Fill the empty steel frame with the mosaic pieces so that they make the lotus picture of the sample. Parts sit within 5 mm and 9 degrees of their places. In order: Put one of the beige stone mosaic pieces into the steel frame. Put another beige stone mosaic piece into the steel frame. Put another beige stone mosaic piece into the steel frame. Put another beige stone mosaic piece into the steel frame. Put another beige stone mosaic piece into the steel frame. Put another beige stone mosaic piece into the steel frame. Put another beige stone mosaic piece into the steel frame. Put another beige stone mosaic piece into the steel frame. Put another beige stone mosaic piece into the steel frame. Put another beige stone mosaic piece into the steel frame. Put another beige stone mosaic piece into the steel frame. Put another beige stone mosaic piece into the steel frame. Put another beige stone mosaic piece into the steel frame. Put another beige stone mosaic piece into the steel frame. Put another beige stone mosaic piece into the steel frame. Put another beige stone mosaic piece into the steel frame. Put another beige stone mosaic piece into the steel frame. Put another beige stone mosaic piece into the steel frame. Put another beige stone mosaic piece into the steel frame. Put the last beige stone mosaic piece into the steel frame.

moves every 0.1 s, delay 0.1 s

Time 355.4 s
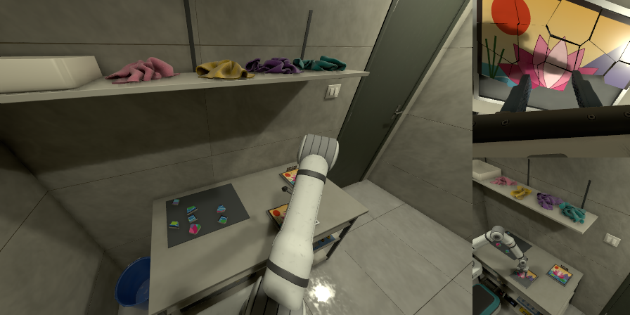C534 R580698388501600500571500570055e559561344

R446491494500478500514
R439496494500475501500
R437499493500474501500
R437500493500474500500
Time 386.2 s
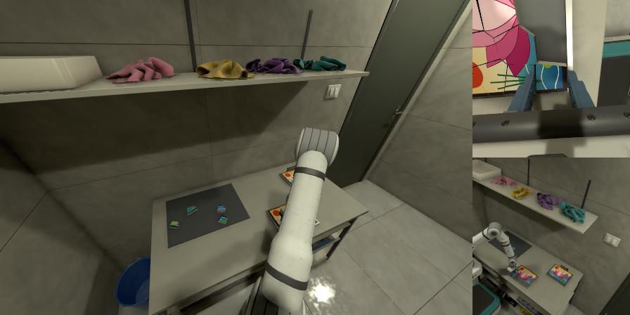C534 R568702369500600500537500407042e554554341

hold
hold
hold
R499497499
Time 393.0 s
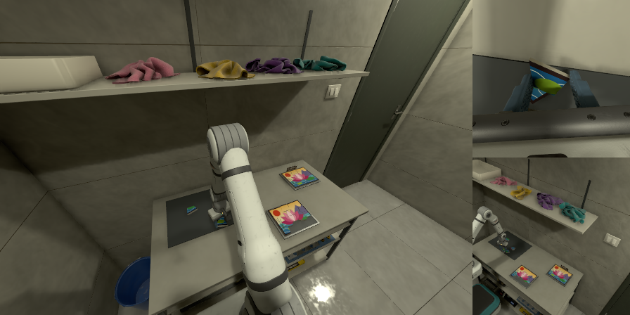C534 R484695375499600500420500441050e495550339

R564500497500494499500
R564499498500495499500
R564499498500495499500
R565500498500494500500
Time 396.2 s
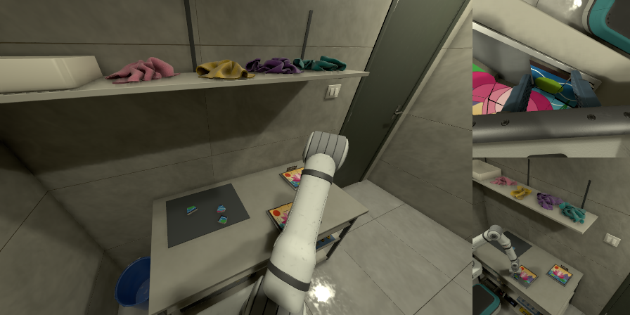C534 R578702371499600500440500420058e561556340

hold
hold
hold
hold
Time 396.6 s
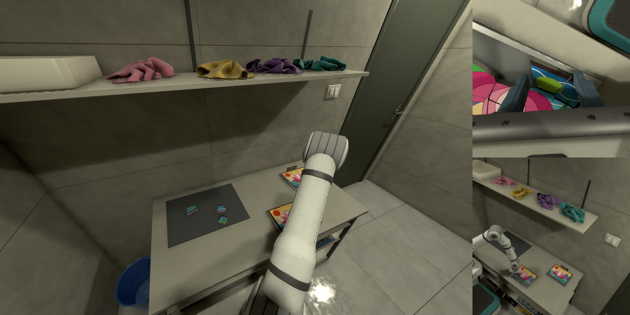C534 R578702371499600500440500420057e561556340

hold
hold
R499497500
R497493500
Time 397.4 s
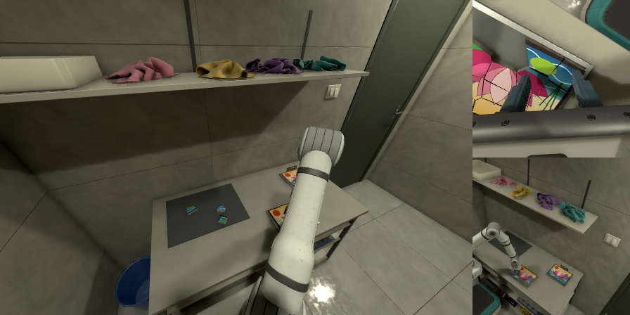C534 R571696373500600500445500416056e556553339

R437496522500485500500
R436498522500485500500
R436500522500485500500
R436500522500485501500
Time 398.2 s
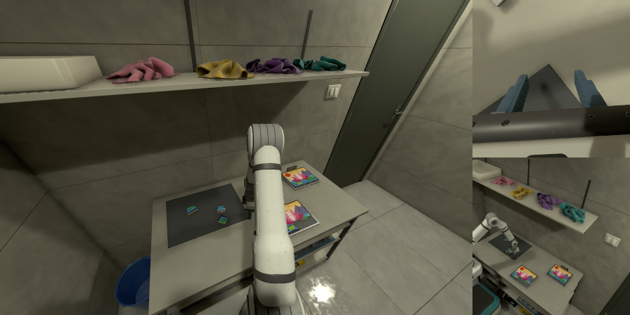C534 R517695392501600499487499401062e521553347

R436500523501485501500
R436500522500485500500
R441500521500486500500
R448500518500488501500
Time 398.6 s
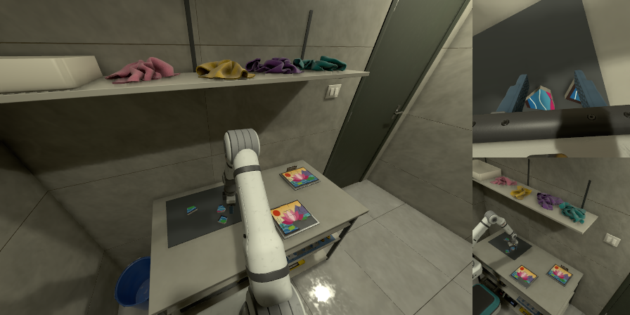C534 R490695401501600500509500400062e504558349

R465500512500491501500
R481500507500495501500
R493500503
hold
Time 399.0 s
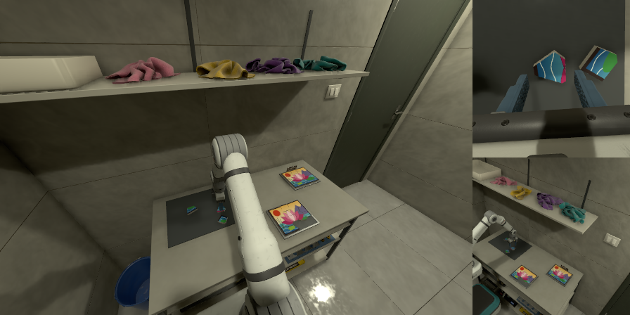C534 R477695406500600499520499402062e496563351

hold
hold
R500503500
R500508500
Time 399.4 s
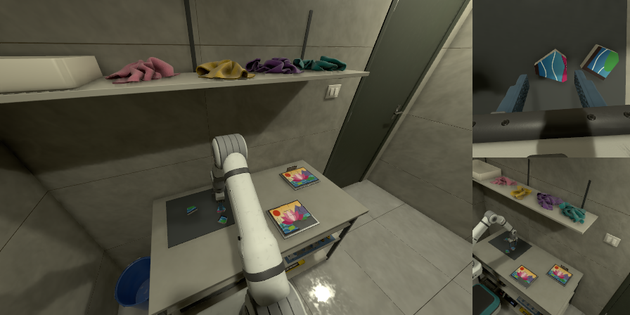C534 R477695406500600500520500402062e496563351

R500513500
R500516500501500500500
R500514500
R500510500
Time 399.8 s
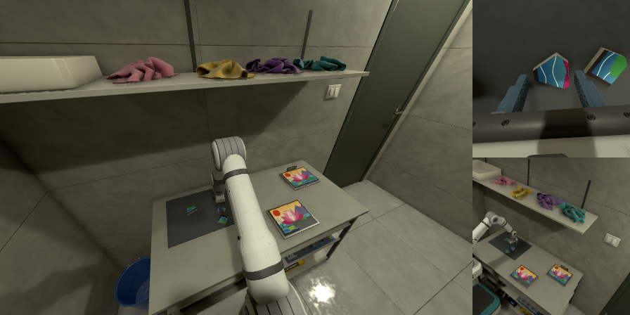C534 R477701406500600500520500402062e495566353

R500506500
R500503500
hold
R500500500500500500485
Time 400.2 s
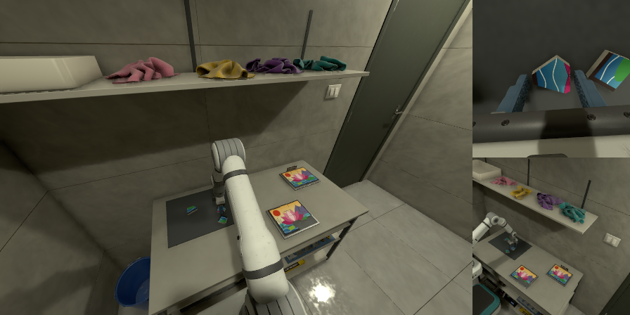C534 R477703406500600500520500402062e494568354

hold
hold
hold
R500499500500500500495
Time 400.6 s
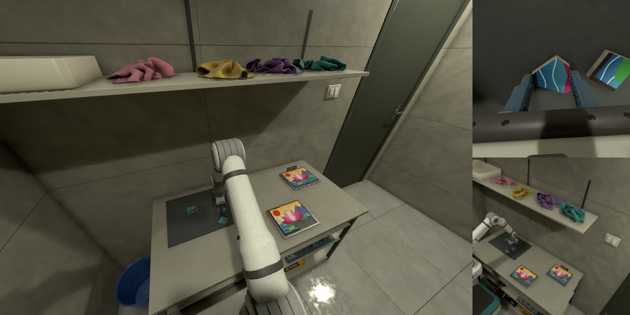C534 R477703406500600500520500402050e494569354

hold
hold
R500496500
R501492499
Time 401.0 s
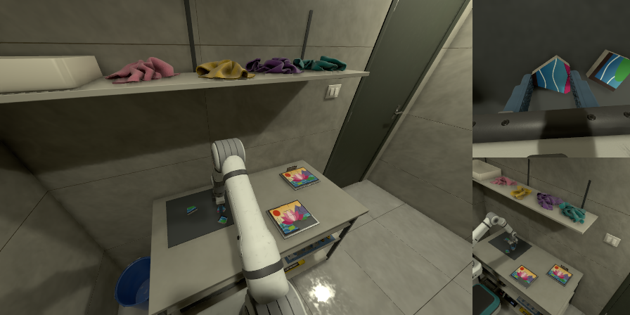C534 R477703406500600500520500402050e494569354

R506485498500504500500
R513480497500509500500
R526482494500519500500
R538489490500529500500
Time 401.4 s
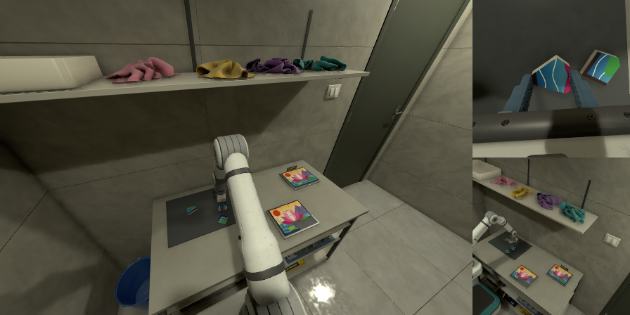C534 R481696406500600501511501401051e497564352

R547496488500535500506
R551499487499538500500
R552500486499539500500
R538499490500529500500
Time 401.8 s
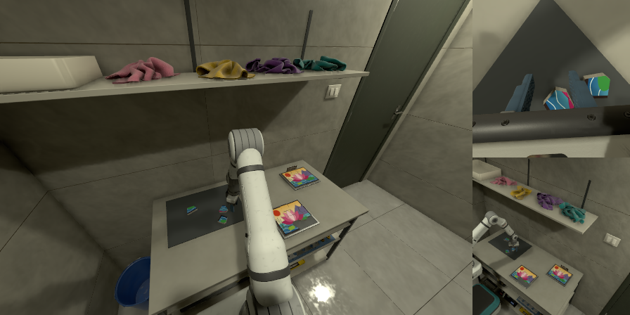C534 R501695400500600500459500409047e507558350

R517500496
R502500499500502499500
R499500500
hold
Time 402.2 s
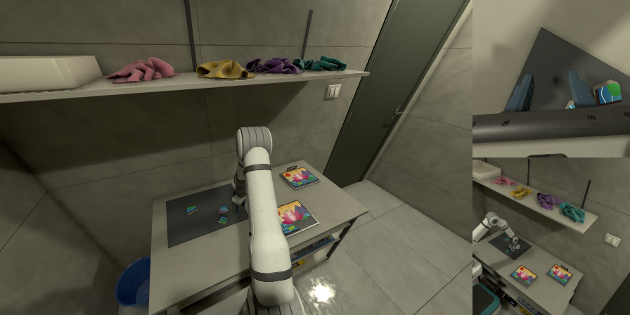C534 R508695398500600500443500418047e513556349

R500499500500500500539
R496496501
R491491502
R478481506
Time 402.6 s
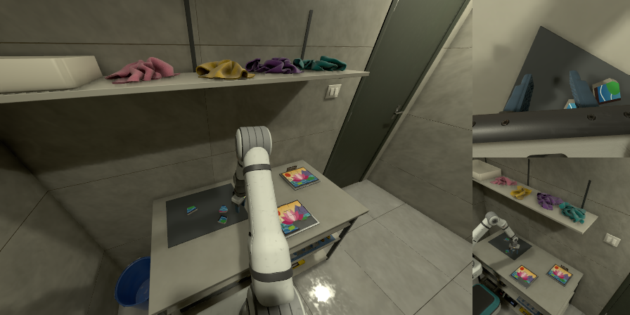C534 R507693399500600500443500418054e513556349

R466472511
R459470513
R460474513
R470485509
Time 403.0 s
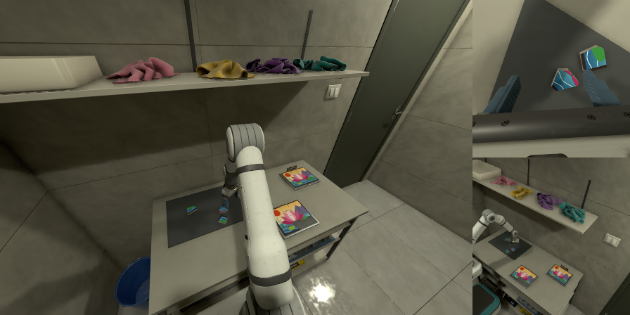C534 R492683403500600500443501418086e507552345

R483494505
R494499502
hold
hold
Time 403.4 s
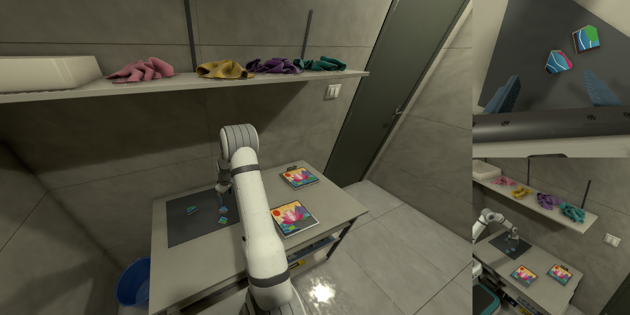C534 R486680406500600500443500418086e502552344

R499500500500497500476
R498503500500492500500
R495511500500482500500
R492520501500472500500
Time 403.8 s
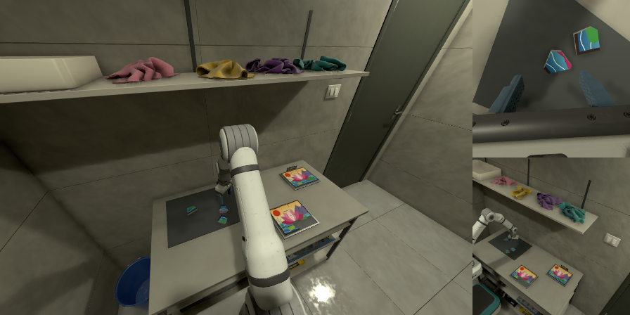C534 R485681406500600500450500413071e502553344

R490528501500467500500
R491532500500468500500
R494524501500477500500
R496513501500487500500
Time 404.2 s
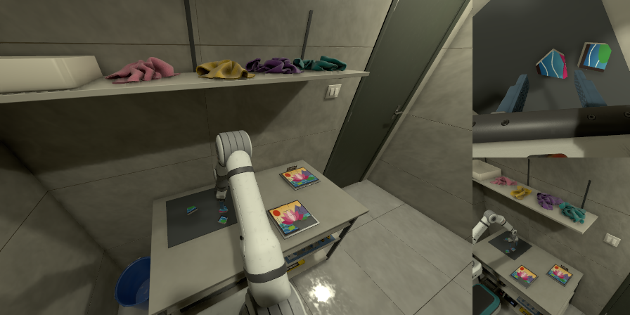C534 R482693406500600500493500400062e499560349

R498505500
R500502499500498500500
hold
hold
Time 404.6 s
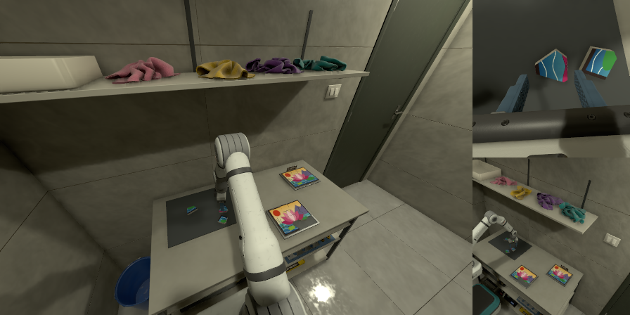C534 R481695406500600500501500400062e498562351

R500503500
R500508500
R500513500
R500515500
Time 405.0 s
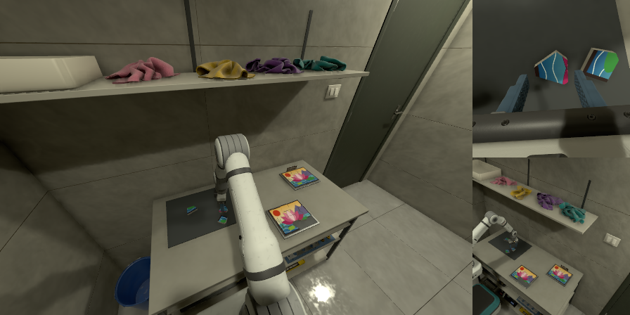C534 R481697406500600500501500400062e497563352

R500514500
R500510500
R500505500
hold
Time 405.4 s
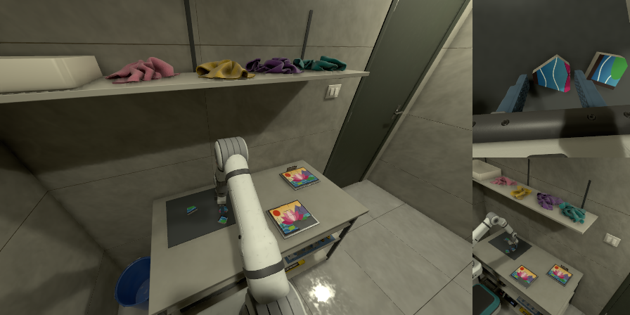C534 R481703406500600500501500400062e497567354

R500501500
R500500500500500500485
hold
hold
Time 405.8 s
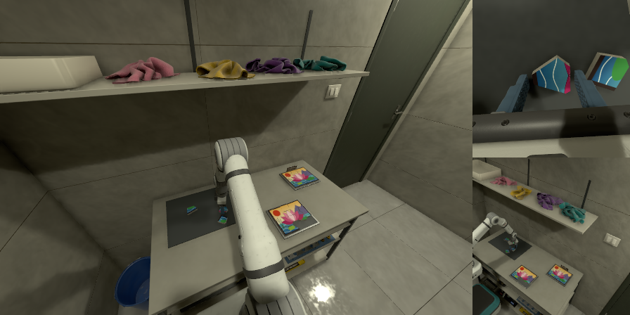C534 R481703406500600500501500400058e497568354

hold
hold
hold
R501497499500500500495
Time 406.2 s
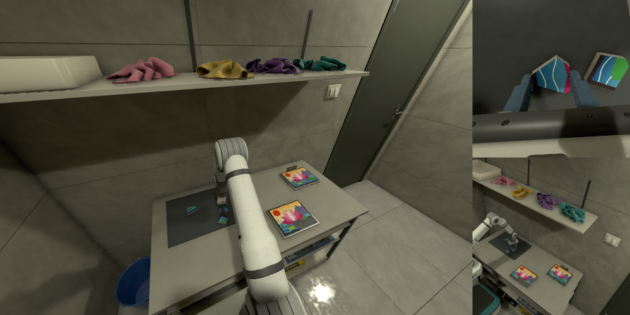C534 R481703406500600500501500400050e497568354

R501493499500501500500
R505485498500504500500
R512480497500508500500
R525482494500518500500
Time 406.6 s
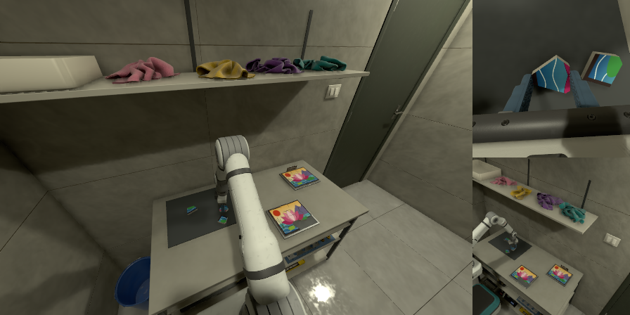C534 R482699405500600500497500400050e498565353

R537489491500527500500
R545495488500533500500
R549498487500536500500
R550500487500536500500
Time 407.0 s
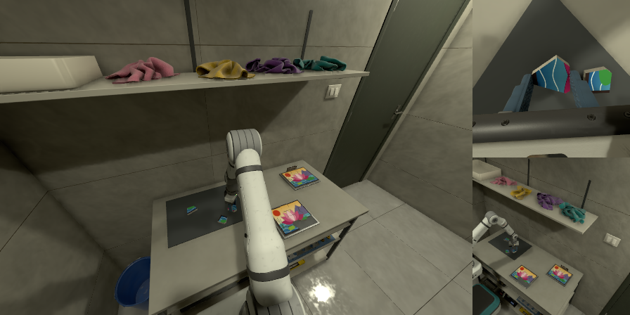C534 R498695401500600500457500410050e506559350

R550500487500536500500
R550500487500536500500
R550500487500536500500
R550500487499536500500
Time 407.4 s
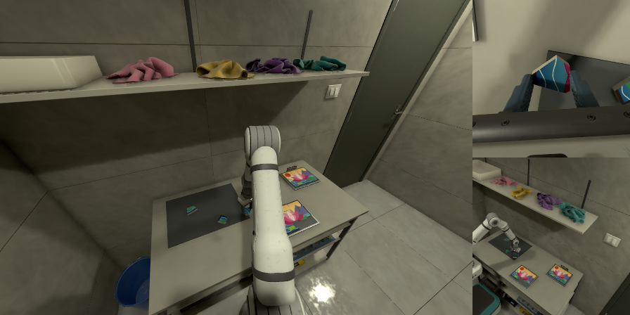C534 R520695396499600501417500445050e519555349

R550500487499537499500
R550499487500537499500
R550499487500536500500
R550499487500536500500
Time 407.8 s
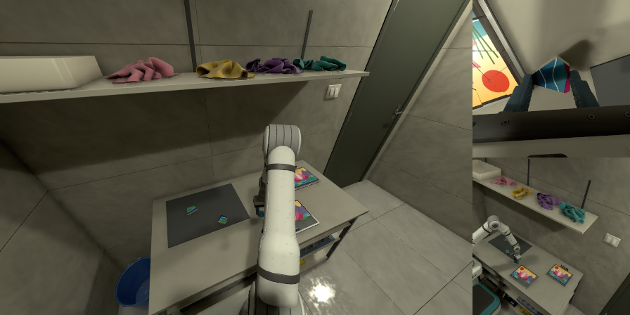C534 R541695390500600500400500496050e532553347

R550500487500536500500
R550500487500536499500
R550500487500536499500
R550501487500536500500
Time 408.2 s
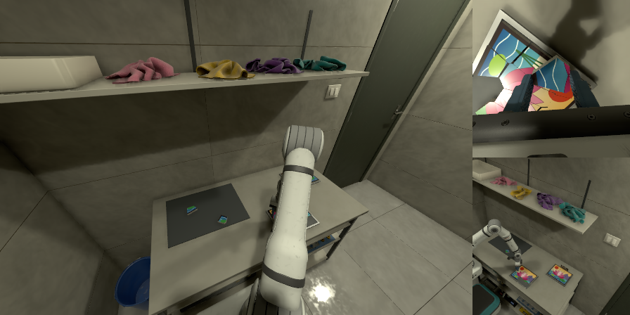C534 R562695384500600500412500548050e546553343

R549502487500536500500
R546505488499534500500
R540507490499530500500
R527506493500520499500
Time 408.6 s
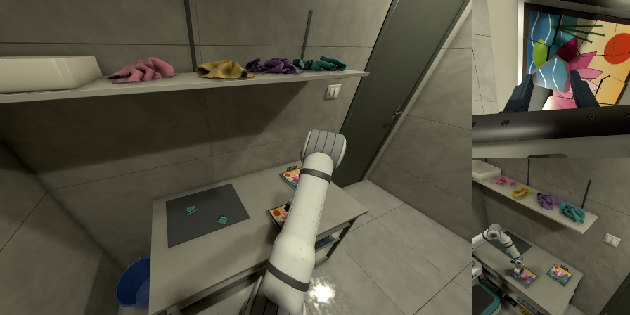C534 R583697379499600500448500585050e559555340

R515503496500511499500
R505501498
hold
R500500500
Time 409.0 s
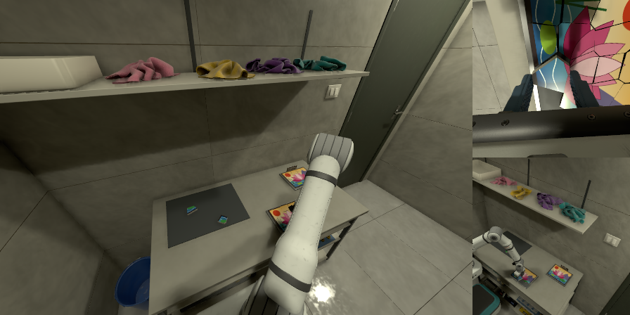C534 R588698377500600500461500592050e564558339

hold
hold
R500500500501500501500
R499501500501500502500
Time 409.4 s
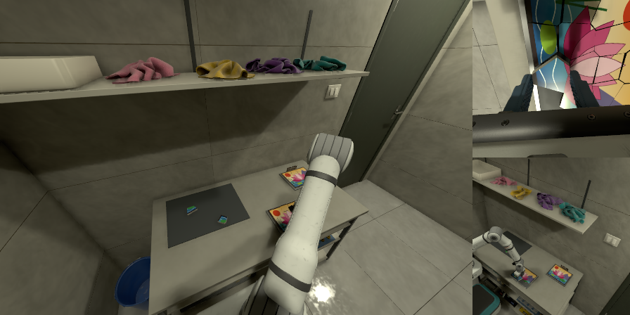C534 R588698378500600500461500592050e564558339

R500503500
R500505500
R500505501
R499504501500501500500
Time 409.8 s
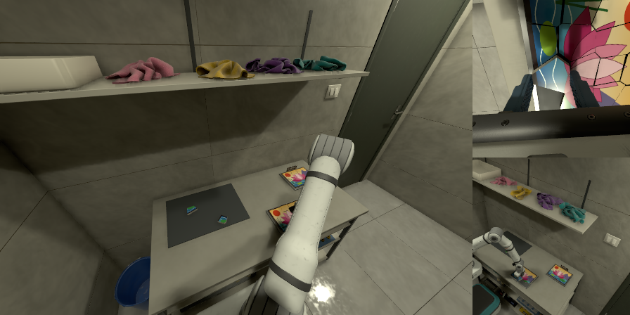C534 R588700377498600500461499592050e565559339

R499504501
R499503500
R500502500
R500501500
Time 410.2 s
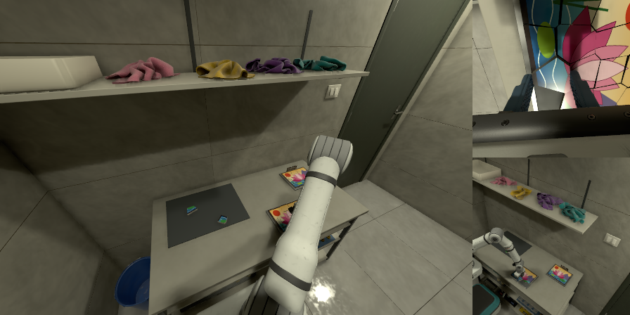C534 R588701378498600500462499592050e565560340

R500501500
hold
hold
R500499500500500500510
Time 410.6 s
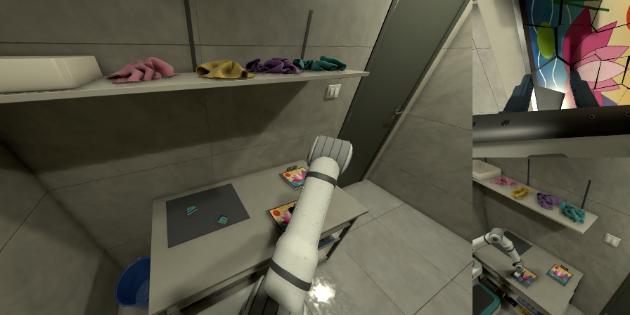C534 R588702378498600500462499592050e565560340

R500500500500500500506
hold
hold
hold
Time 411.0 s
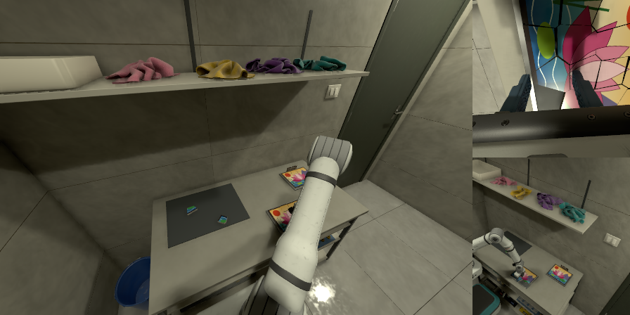C534 R588702378498600500462499592056e565560340

hold
R499497500
R497493500500499500500
R488487501500497500500
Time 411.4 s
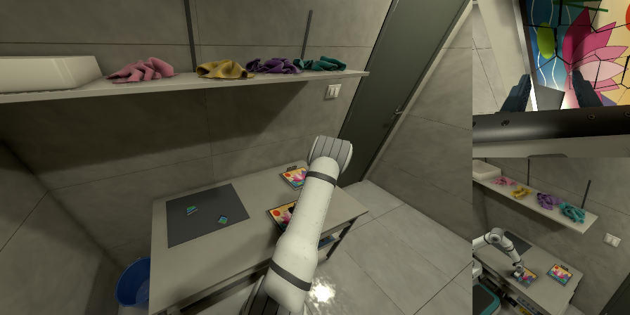C534 R588701378498600500461499592056e565560340

R476484504500494500500
R459486507500489500500
R446491509500485500515
R439496510500483500500
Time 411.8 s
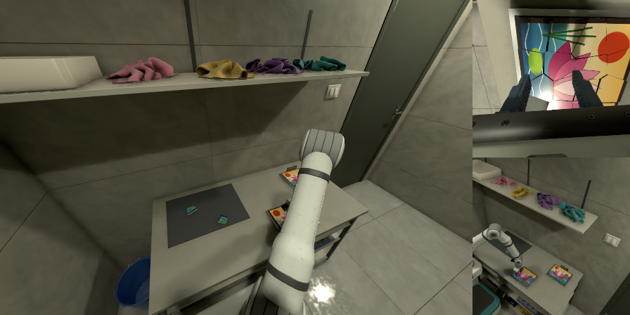C534 R575695380498600500450499587056e558555340

R437499511500483500500
R436500511500483500500
R436500510500483500500
R436500510500483500500
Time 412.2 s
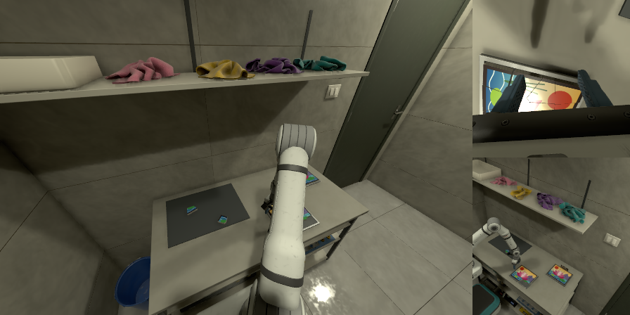C534 R548695385499600500430500572071e541552344

R437500511500483500500
R437500511500483501500
R436500511500483501500
R436500510500483500500
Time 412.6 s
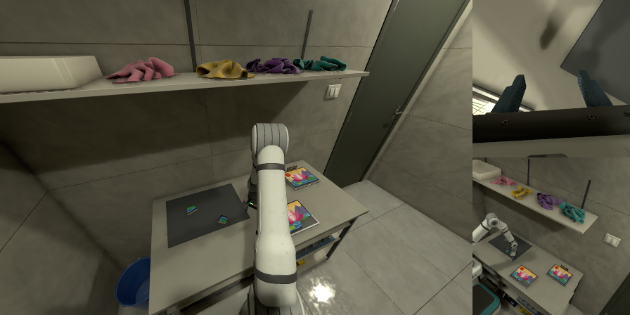C534 R521695389500600500414500552071e524552346

R437499510500483500500
R437499511500483501500
R437499511500483501500
R436500511500483500500
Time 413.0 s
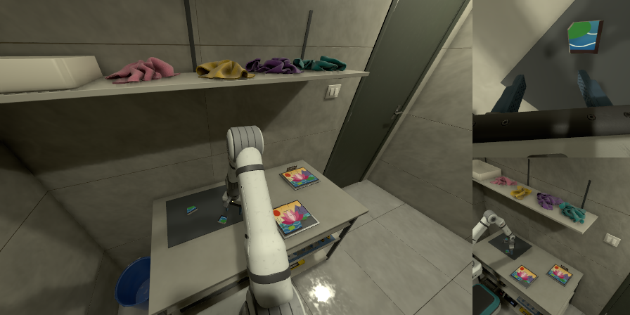C534 R494695394500600499404500528071e506555347

R436500511501482500500
R437500510500483501500
R437499510500483501500
R437499511500483501500
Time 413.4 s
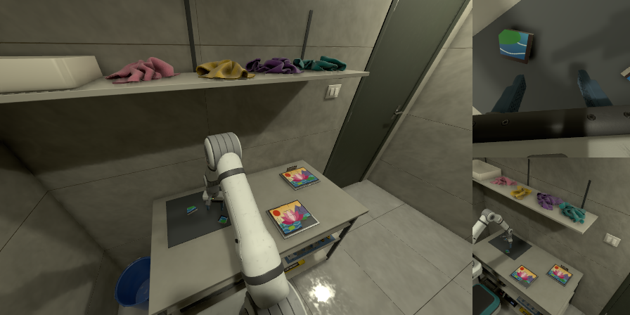C534 R467695399500600499400500503071e491560347

R438500511501483500500
R442500510501484500500
R449500508500486501500
R465500506500491501500
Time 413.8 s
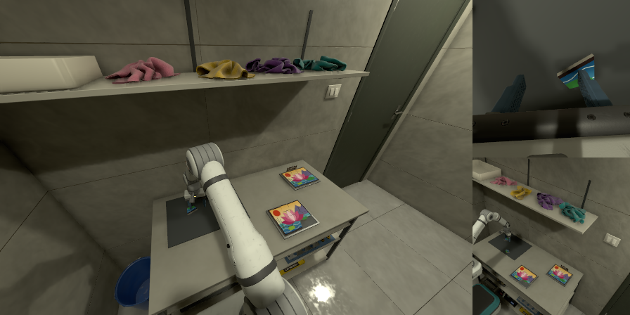C534 R441695403501600500402501478071e477569346

R481500503500495501500
R493499501
hold
hold
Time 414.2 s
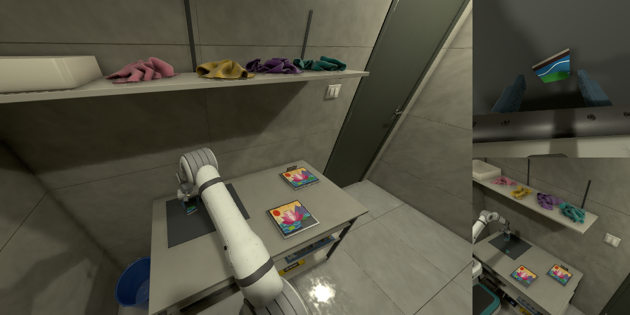C534 R433695404500600500404500472071e472574346

hold
hold
R500504500
R500509499500501500500
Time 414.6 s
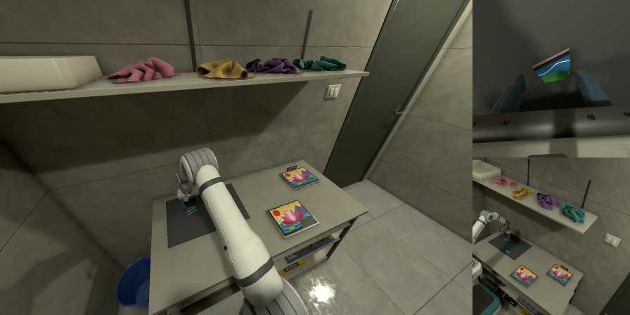C534 R434695405500600500404500472071e472574346

R500514499
R500516500
R500514500
R500510500
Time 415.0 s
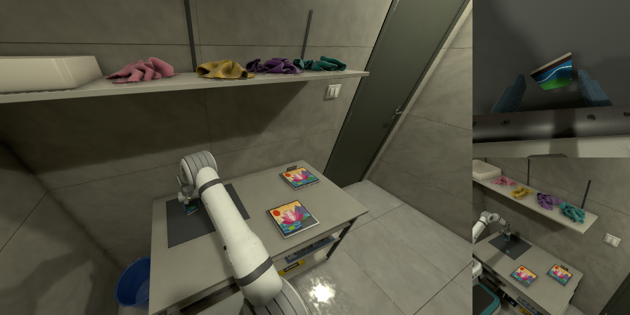C534 R434701404500600500404500473071e471577348

R500505500
R500503500
hold
hold
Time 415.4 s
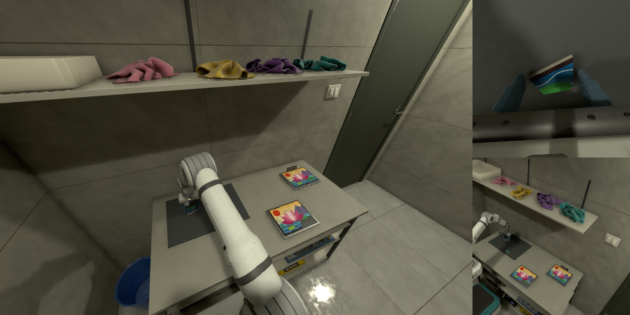C534 R434703404500600500404500473071e471579348

R500499500501501500485
hold
R500500500500500500500
hold
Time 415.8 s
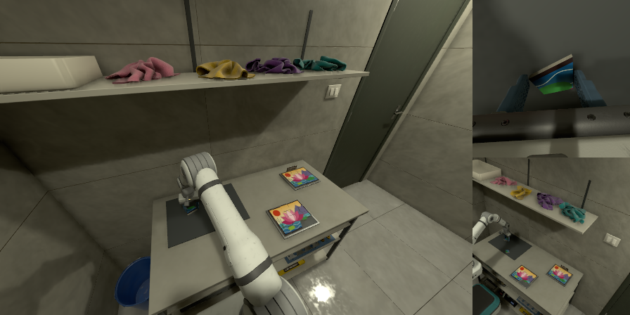C534 R434703404500600501404500473060e471579348

hold
hold
R500497500500500500495
R501493499
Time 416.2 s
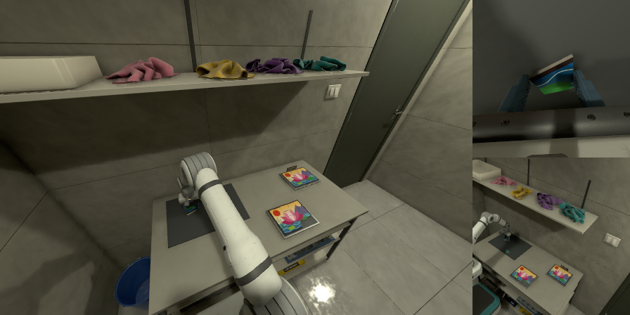C534 R434703404500600500404500473059e471579348

R507485499
R515479497
R532481495500502500500
R548488493500503500500
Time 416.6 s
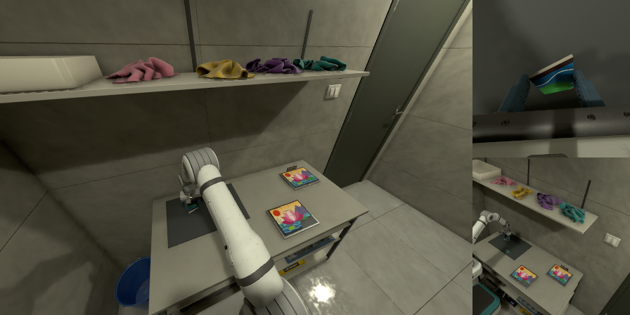C534 R438697403500600500404500473059e473574347

R559495492499503500500
R563498491499503499500
R565500491500503499500
R565500491500503499500
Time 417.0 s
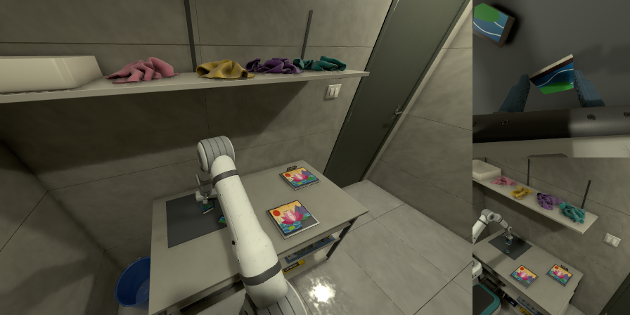C534 R463695400500600500402500478059e486563347

R565500491500503500500
R564500491500504500500
R564500490500504499500
R564500490500503499500
